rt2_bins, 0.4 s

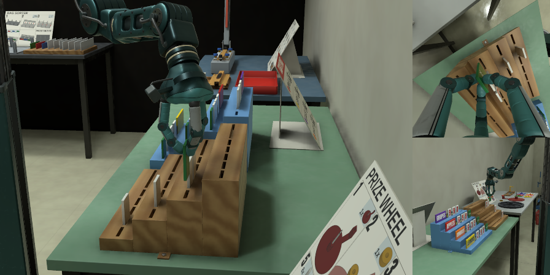R 316 -515 207, 0 -1 -100, -18 98 -1, 9, tips 0 -13 152, 10 6 151, -11 7 152. Base. Camera 143 -1437 519, 21 93 -30, 97 -22 -1

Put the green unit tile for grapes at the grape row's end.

0 146 161 168 128 128 128 255 128 128 128 128 128 128 128 128 128 128 128 128
